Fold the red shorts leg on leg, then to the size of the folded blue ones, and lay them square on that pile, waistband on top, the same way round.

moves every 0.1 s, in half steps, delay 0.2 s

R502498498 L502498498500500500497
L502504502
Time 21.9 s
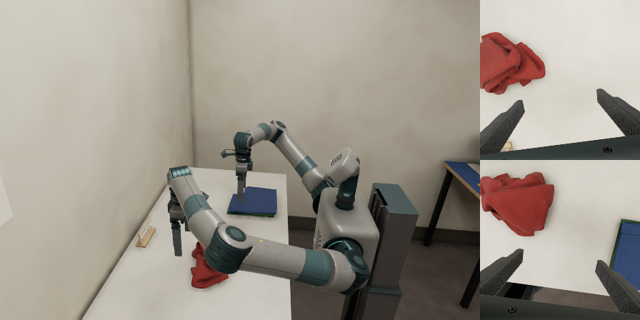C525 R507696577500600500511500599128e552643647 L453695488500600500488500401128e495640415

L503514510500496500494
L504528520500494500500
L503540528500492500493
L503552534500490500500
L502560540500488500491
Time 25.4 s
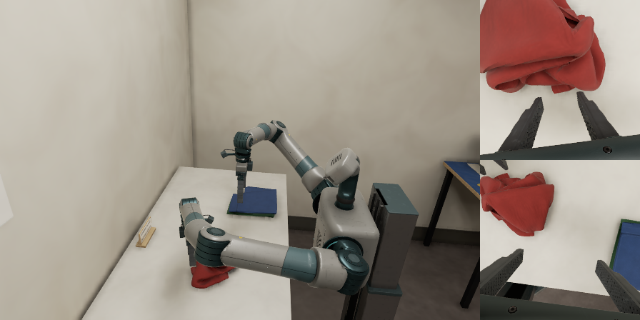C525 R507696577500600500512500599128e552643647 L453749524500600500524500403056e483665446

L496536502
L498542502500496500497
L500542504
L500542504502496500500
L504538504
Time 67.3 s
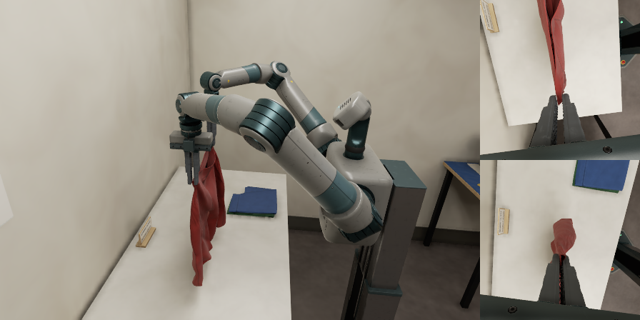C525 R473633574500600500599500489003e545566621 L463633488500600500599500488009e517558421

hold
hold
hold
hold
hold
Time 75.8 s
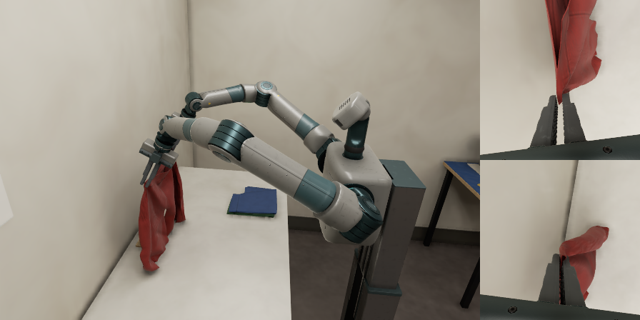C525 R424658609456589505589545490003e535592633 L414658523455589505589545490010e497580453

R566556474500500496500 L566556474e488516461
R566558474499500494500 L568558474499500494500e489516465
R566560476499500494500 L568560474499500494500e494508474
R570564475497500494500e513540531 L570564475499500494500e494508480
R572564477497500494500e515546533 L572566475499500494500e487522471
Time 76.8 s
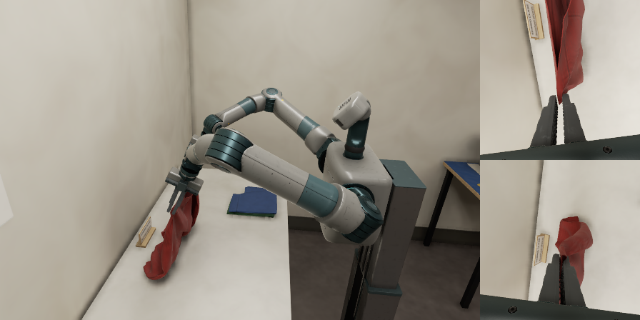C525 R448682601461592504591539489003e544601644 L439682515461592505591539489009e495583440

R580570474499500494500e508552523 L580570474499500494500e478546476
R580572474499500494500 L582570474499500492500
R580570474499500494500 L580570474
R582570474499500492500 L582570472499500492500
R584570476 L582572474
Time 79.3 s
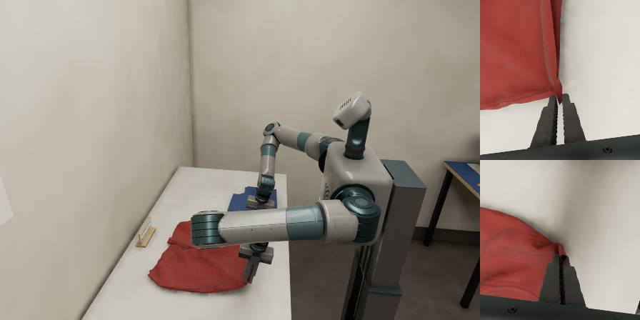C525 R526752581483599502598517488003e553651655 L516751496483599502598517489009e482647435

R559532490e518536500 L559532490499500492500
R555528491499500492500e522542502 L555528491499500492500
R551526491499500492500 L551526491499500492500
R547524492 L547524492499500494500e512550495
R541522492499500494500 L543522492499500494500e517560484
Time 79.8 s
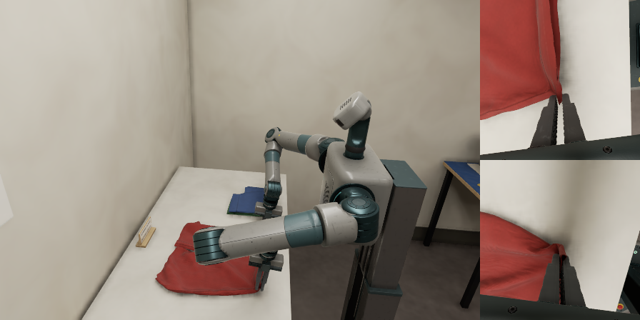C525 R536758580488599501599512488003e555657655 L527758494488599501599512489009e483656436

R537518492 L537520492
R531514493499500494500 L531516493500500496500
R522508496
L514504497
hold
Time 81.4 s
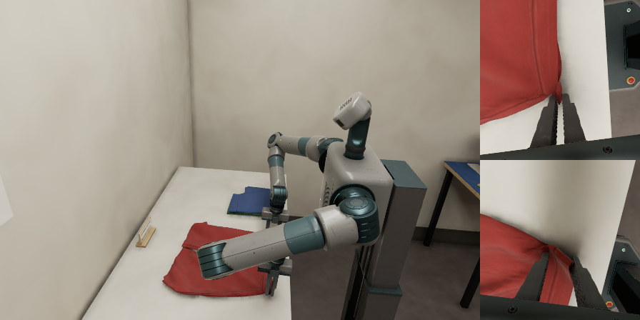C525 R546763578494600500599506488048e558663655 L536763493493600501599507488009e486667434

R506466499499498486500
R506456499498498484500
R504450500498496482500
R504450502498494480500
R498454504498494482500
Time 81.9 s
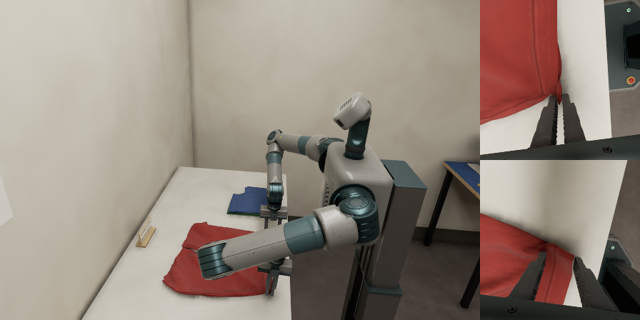C525 R547759578502600499599498489048e557659656 L536763493493600501599507488009e486667434

R489460509499492490500e490460501
R475464512500492498500
R460466518500490504500
R442468524501488508500
R425470531501488508500
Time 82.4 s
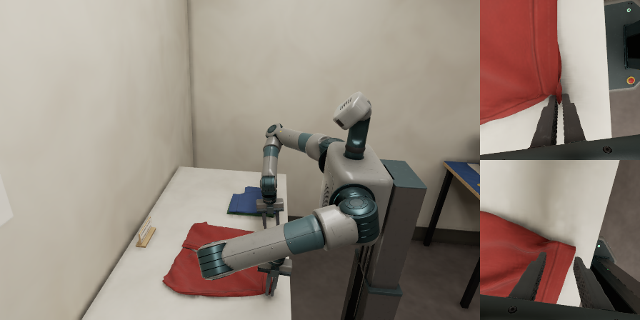C525 R546750580512599498599488494048e556651657 L536763493493600501599507488009e486667434

R409472537501488508500
R393474540501488508500e492462501
R386478543501486510500
R378480544501486510500
R380484544501486510500
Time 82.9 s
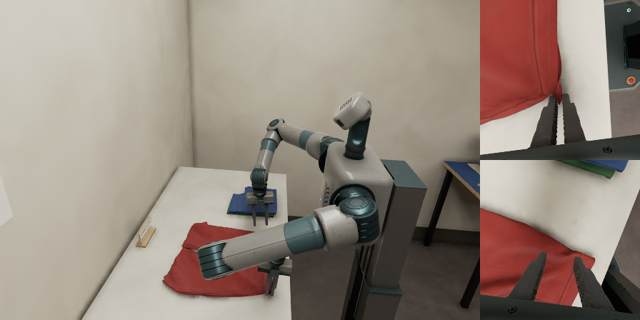C525 R528744587507600499600493503048e556642658 L536763493493600501599507488009e486667434

R381486541501486510500
R389492541501486510500e473484487
R397496538501488506500
R403502535500488504500
R407506533500488502500
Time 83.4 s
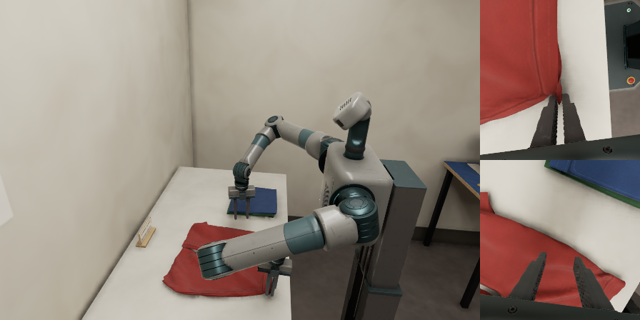C525 R504742596501600500599499513048e552639656 L536763493493600501599507488009e486667434

R411510533502488502500
R412514530502490502500
R416516528502490502500
R422518525500490502500
R428520523500490502500
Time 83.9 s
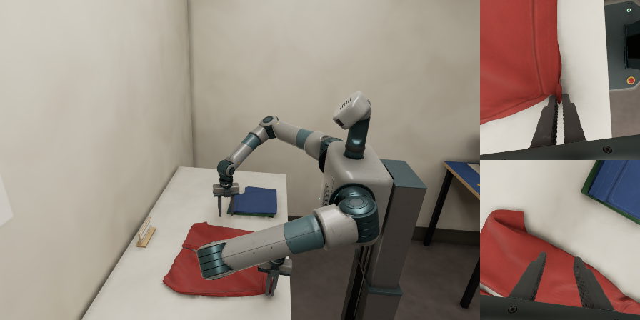C525 R485744603501600500598499521048e544640651 L536763493493600501599507488009e487667434

R434520522500492502500
R438520520500492502500e461514470
R445520517502494502500e463514469
R453518514502494502500e465514471
R461516512502494502500e471516475
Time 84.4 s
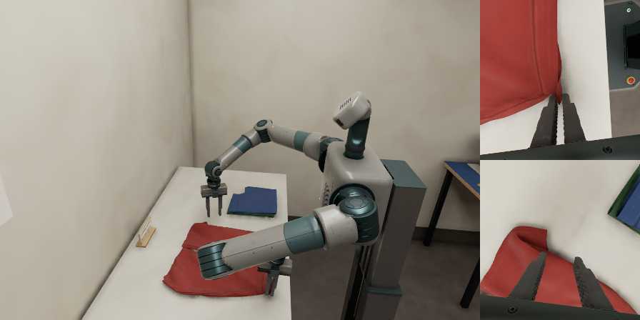C525 R472748608500600500596500526048e538643647 L536763493493600501599507488009e487667434

R471510509e478512480
hold
hold
hold
R502498498500500500500
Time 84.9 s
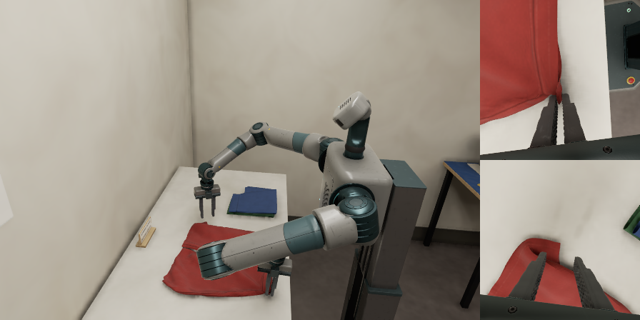C525 R463751611500600500595500530048e533645642 L536763493493600501599507488009e487667435

hold
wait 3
R498504498
R494512499
R490522499
R488530499
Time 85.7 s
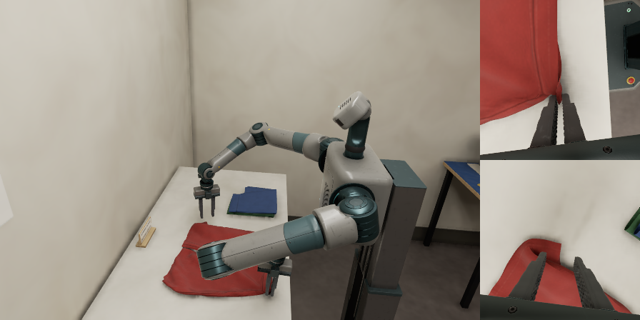C525 R463752611500600500595500530048e532645642 L536763493493600501599507488009e487667435

R488536499
R490540499
R494542499
R498540498
R500534498
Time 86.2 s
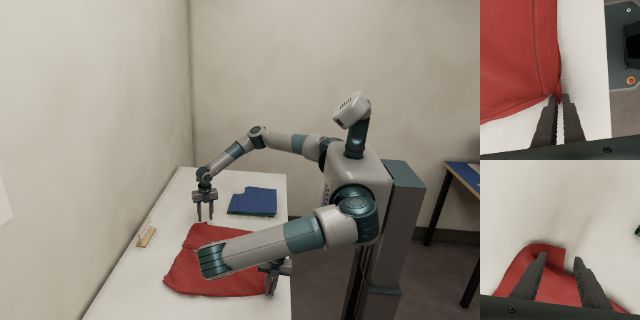C525 R461759611500600500595500530048e529650639 L536763493493600501599507488009e487667435

R502528498
hold
hold
R504504500500500500494
hold
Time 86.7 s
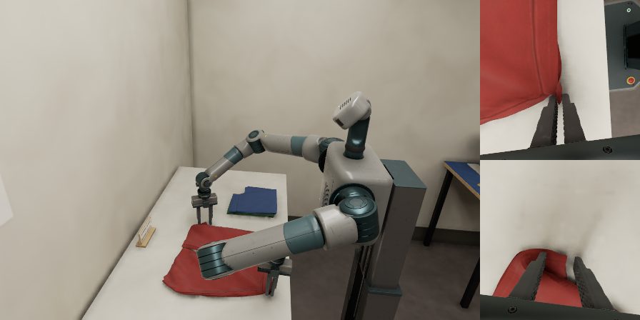C525 R460765611500600500595500530048e529653637 L536763493493600501599507488009e487667435

R504504500
hold
R504504500502500498494
hold
R506504499502500498494
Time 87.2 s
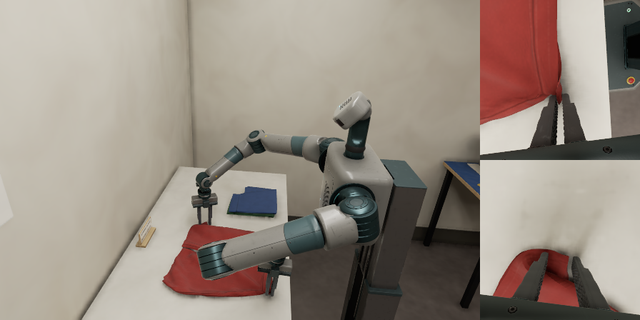C525 R460765611499600499595501530042e529653637 L536763493493600501599507488009e487667435

hold
R506504499502500500497
hold
hold
R506504499500500498500
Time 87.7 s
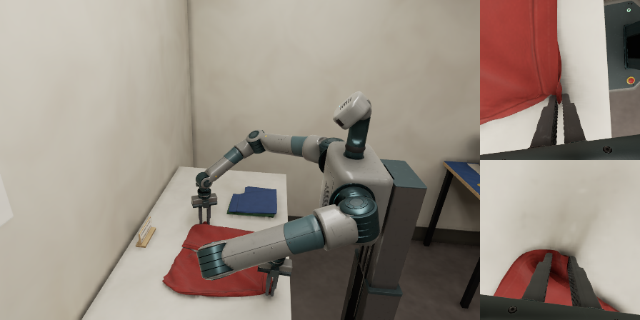C525 R460765611499600500595501530028e529653637 L536763493493600501599507488009e487667435

hold
R506504499500500498495
hold
hold
hold
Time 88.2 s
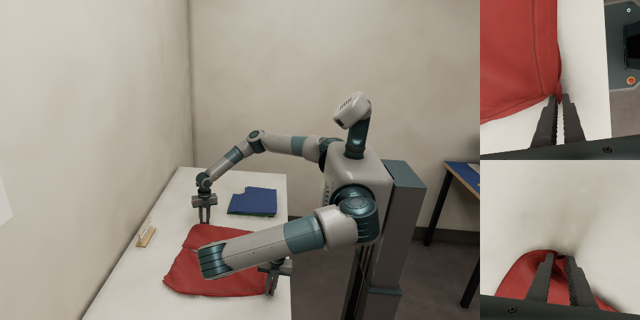C525 R460765611499600499595501530024e529653637 L536763493493600501599507488009e487667435

R506504499502500498493
hold
hold
hold
R506504499500500498491
R506504499500500498491
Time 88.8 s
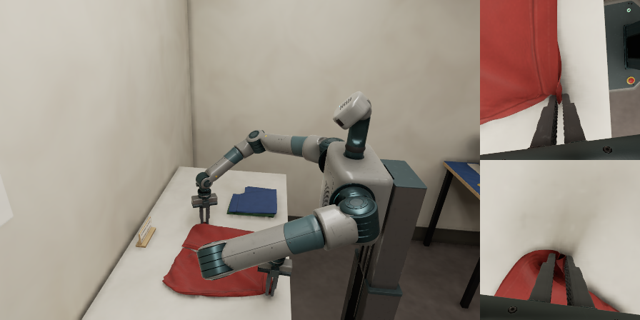C525 R460765611499600500595501530017e529653637 L536763492493600501599507488009e487667435

hold
hold
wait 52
R504500504502498500500
R505494506502494500500
R505488512502490500500
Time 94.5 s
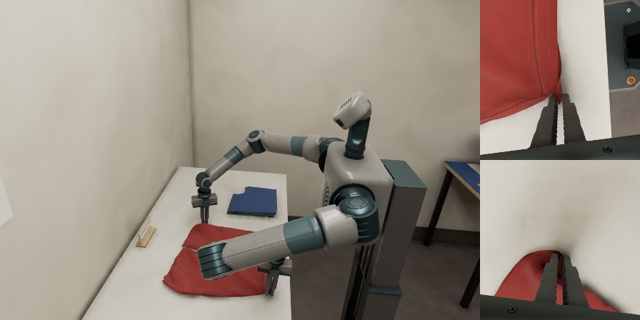C525 R460765611499600499595501530008e529653637 L536763493493600501599507488009e487667435

R503482512502486498495
R501478514500484500500
R501474514500482500500
R500476516500480500500
R498476516500478500500
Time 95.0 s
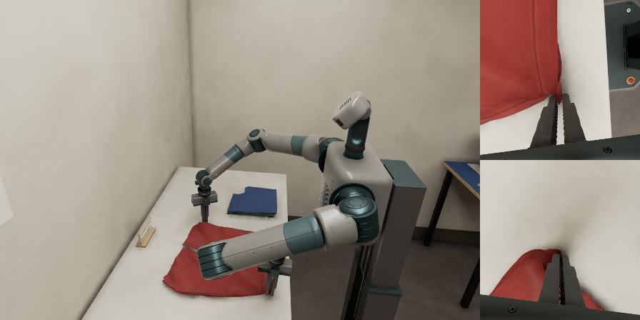C525 R460763613500600500593500537003e530652638 L536763493493600501599507488009e487667435

R496480516500474500500
R496484516500468500500
R493486515502464500500
R491488515502462500500
R487488513502462500500
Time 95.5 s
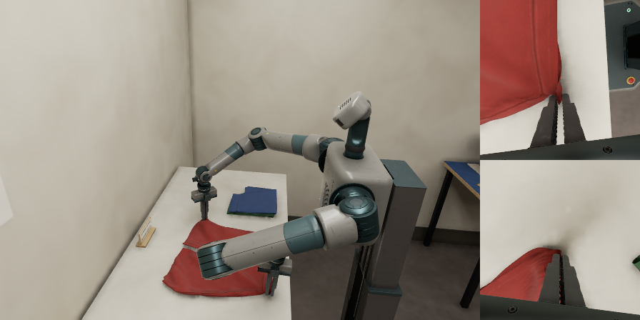C525 R459759617500600500583500556003e531650640 L536763493493600501599507488009e487667435

R485490513500462500500
R485490513500462500500
R487492513500464500500
R489494513502464502500
R489498513502464502500
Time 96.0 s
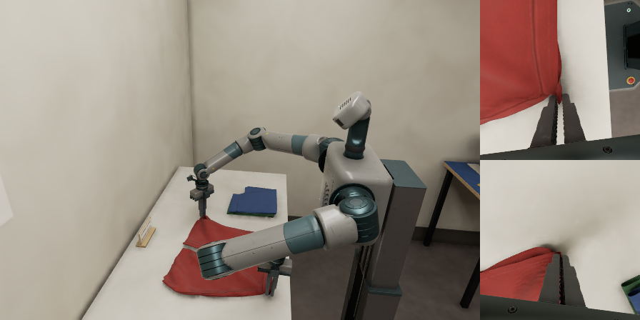C525 R456757620500600500565500576003e530651639 L536763493493600501599507488009e487667434

R489502513502464502500
R489506511500466500500
R489510511500470500500e482508482
R491514509500472500500e484510481
R493514509502474500500e486514483
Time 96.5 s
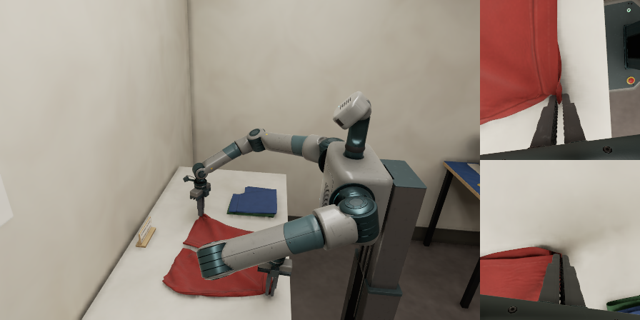C525 R454758623500600500545500589003e529652637 L536763493493600501599507488009e487667435

R495514509502478500500e491518485
R497512506502480502500e489518487
R496510504500484502500
hold
hold
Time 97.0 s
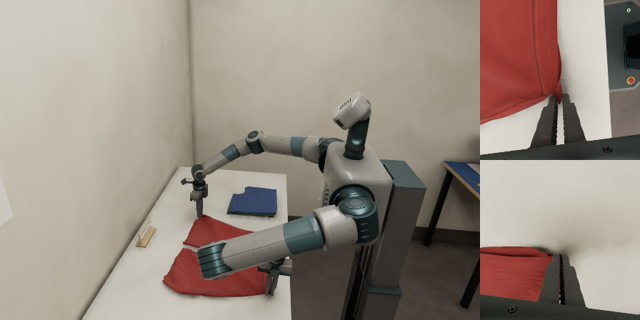C525 R452761625500600500532500595003e527654636 L536763493493600501599507488009e486667435

hold
hold
hold
hold
R502496500
hold
R500496500
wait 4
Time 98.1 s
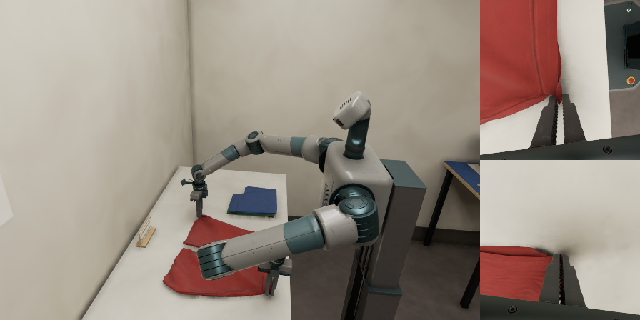C525 R452762625499600500529500596003e527654635 L536763493493600501599507488009e487667435

R502502500
R502506502500500500517
R502506504
R504502502500500500523
R504496502
R504488500
R502476500
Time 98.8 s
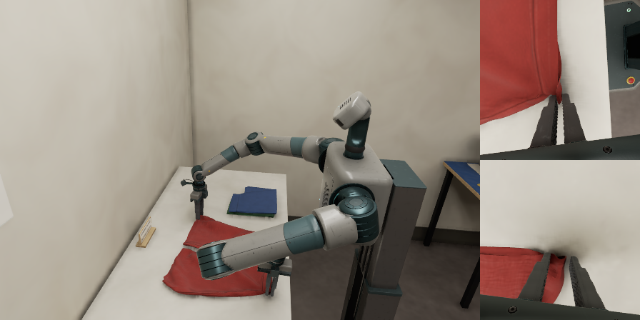C525 R452763626499600500529500596040e527655635 L536763493493600501599507488009e487667435

R502464498500500500505
R500452498
R500444498500500500503
R502442498
R502446496
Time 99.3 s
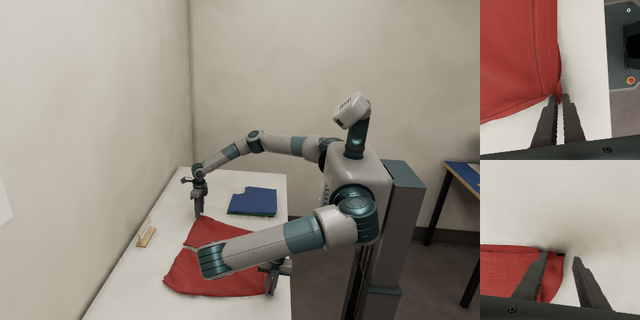C525 R451758626499600500529500596048e528651637 L536763493493600501599507488009e487667435

R501454488500498500500
R500462480502496502500
R497468466
R495472450502496502503
R493472430500496502500
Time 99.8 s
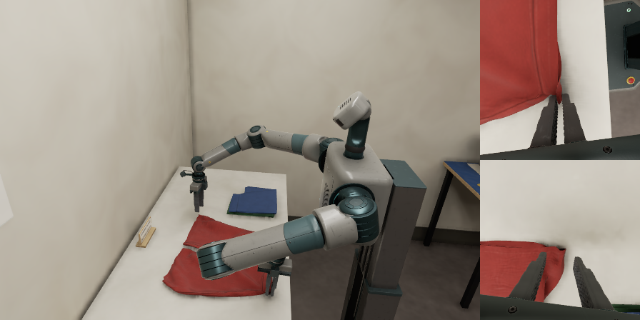C525 R451748624499600500528500596048e529646639 L536763493493600501599507488009e487667434

R490472413500494504500
R490474392500494504500e465482467
R489476379500494504500
R485478367500494504500
R485482359500494504503
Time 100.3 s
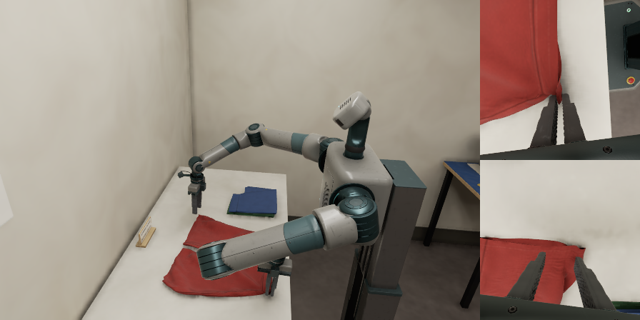C525 R449744611497600501525500597051e526644637 L536763493493600501599507488009e487667434

R484484353500494504500
R484486353500494504500
R485490359500494504500
R485494367500494504500
R486496373501494506500e448502419
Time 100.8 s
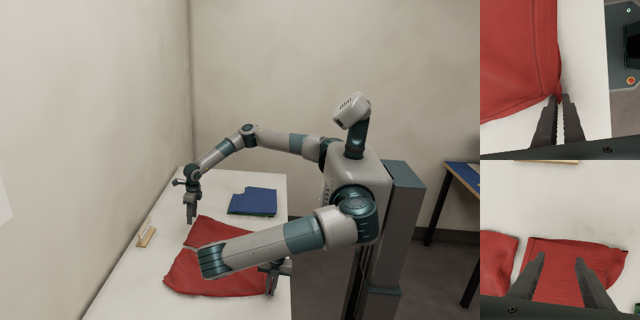C525 R445740581494600501520500598054e515642623 L536763493493600501599507488009e486667435

R485498379501496506503
R485500383501496508500
R483502385501496508500
R483504387501496508500
R481504389501496508500
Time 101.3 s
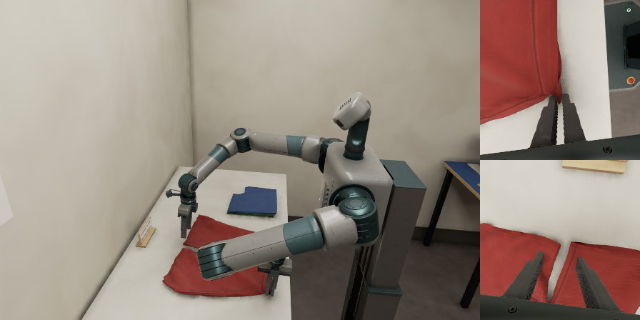C525 R442740558491600502517500598057e507642610 L536763492493600501599507488009e486667435

R482506393
R482508397501496506500
R483510401501498506500
R485510405501496508503
R485510409
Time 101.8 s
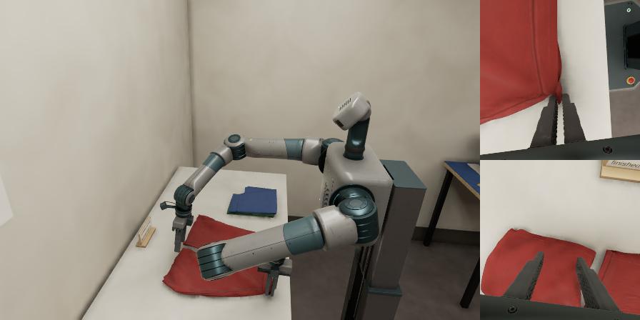C525 R438742534486599502515500599057e499645590 L536763492493600501599507488009e486667435

R486510415501498506500
R485512423501498506500
R487512429501498506500
R488512437501498506500
R491510443
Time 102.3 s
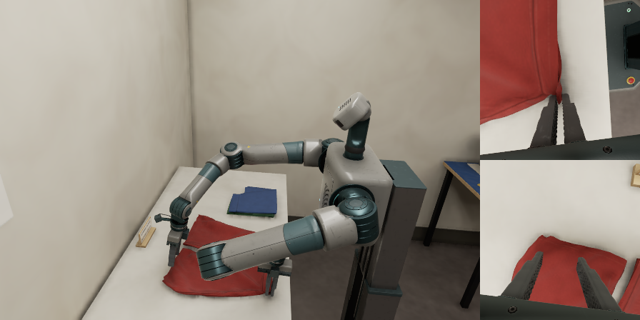C525 R434745516482598503513500599060e497648575 L536763492493600501599507488009e486667435

R491508451500498504500
R494508460
R498504474
hold
R502498496
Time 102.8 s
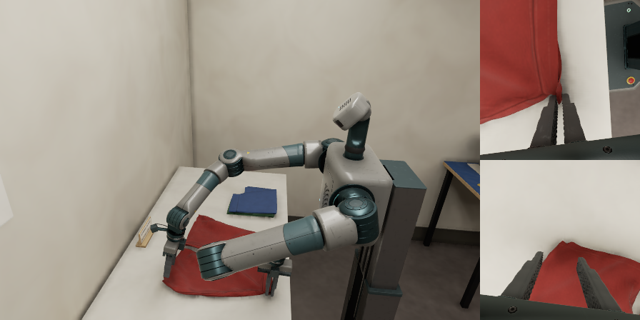C525 R432747506480598503512500599060e496651566 L536763492493600501599507488009e486667435

hold
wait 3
R502498504
R502500504
hold
hold
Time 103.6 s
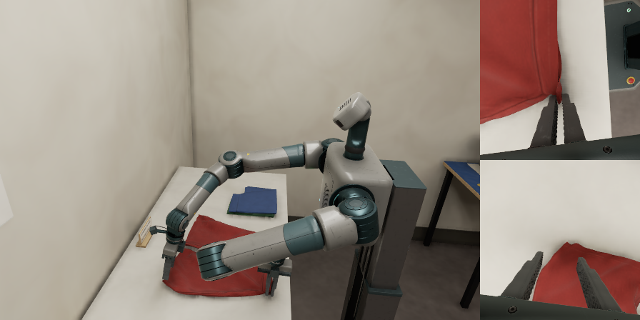C525 R432747505480598503512500599060e496651564 L536763492493600501599507488009e486667435

R504498502
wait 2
R510498495
R519502490498502496497
R532506481497504494500
R540510476497508490500
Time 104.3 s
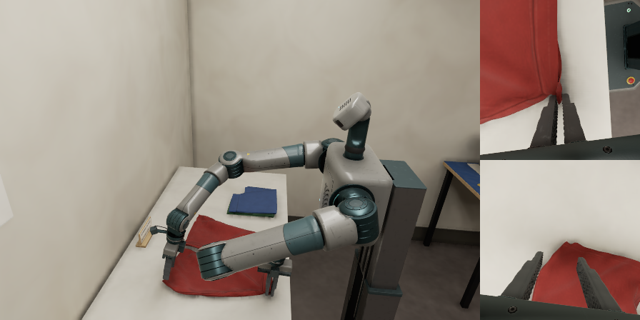C525 R433748504480598503512500599057e496651565 L536763492493600501599507488009e486667435

R546516472499508488500
R548520471499510486496
R546526472497510486500
R544528474497510484500
R538532478497510484500
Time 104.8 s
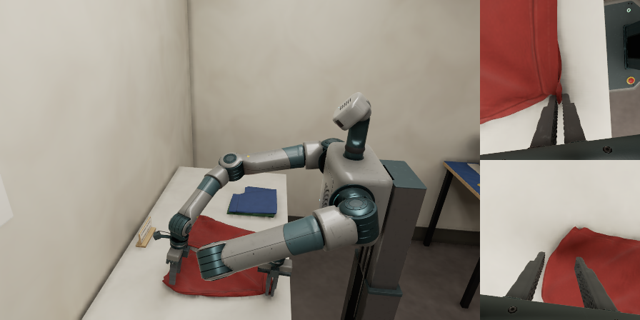C525 R441751499488599502518500598053e497654562 L536763492493600501599507488009e486667435

R531534483497510484497
R523536490497510486500
R516538495497508490500
R508536497
R504536500500502498500
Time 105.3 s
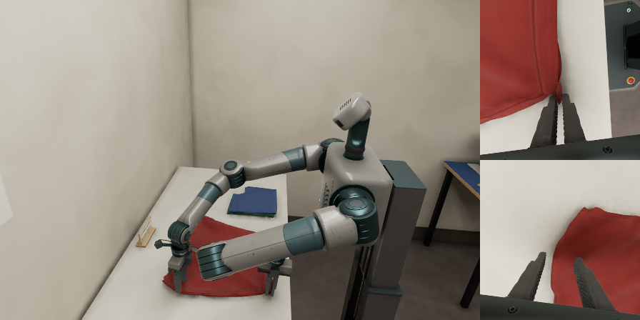C525 R446758496498600500524500597050e498659558 L536763492493600501599507488009e486667435

R502532502
R502526502
R504518502
hold
hold
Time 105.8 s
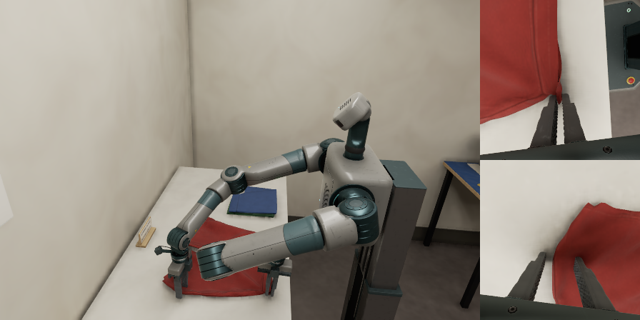C525 R447765495500600500525500597050e499665554 L536763492493600501599507488009e486667435

hold
R502502502500500500494
hold
hold
hold
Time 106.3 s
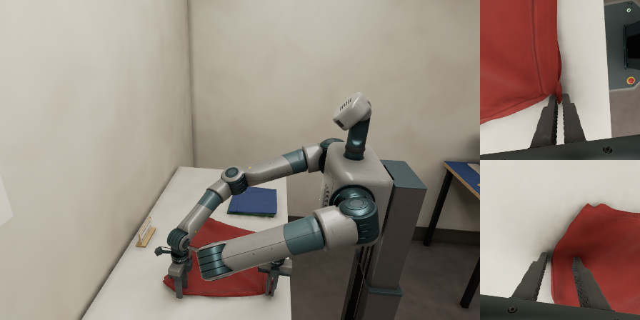C525 R447765496500600501525499597044e500665554 L536763492493600501599507488009e486667435

R502502500498500500494
hold
R502502500498500500494
hold
R504502502498500500497
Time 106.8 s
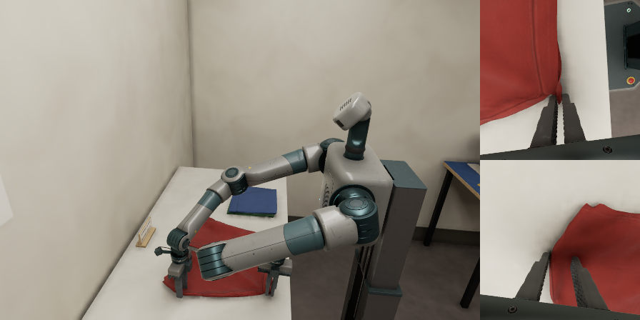C525 R447765495500600501525499597033e500665554 L536763492493600501599507488009e486667435

hold
R502502502498500500495
R502502500
R502502500500500500493
hold
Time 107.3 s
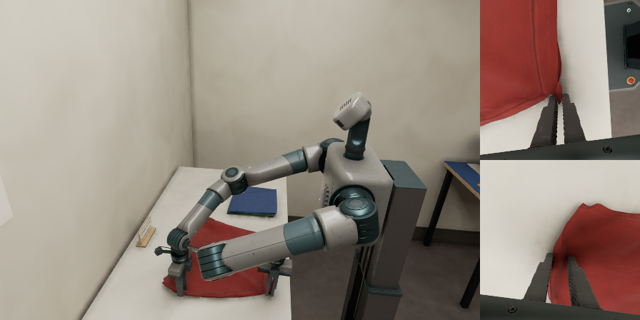C525 R447765496500600500525500597026e500665554 L536763492493600501599507488009e486667435

hold
hold
R502502500498500500493
hold
R502502500498500500493
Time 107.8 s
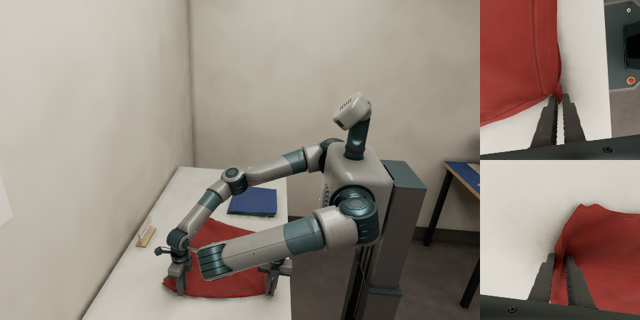C525 R447765495500600501525499597014e500665553 L536763492493600501599507488009e486667435

R504502502500500502493
R504502502500500502495
R502502502500500500495
R502502500498500500495
hold
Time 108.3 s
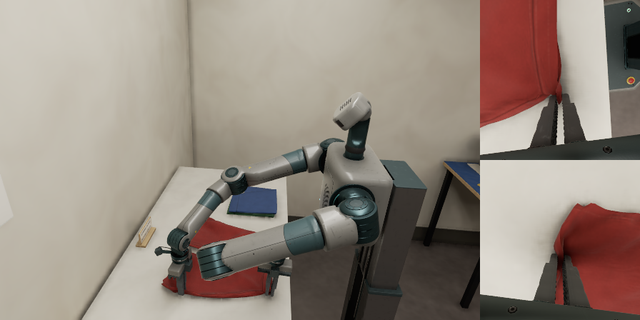C525 R447765495500600501525500597010e499665554 L536763492493600501599507488009e486667435

hold
R502502502500500500500
hold
hold
hold
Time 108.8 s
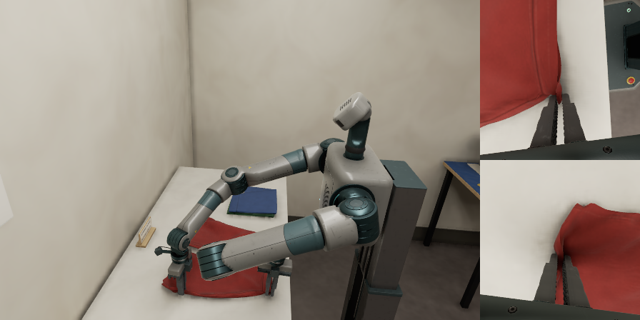C525 R447765495500600500525500597010e500665554 L536763492493600501599507488009e486667435

R502494502
R502486502
R502474502
R502462502
R504454504
R504448504
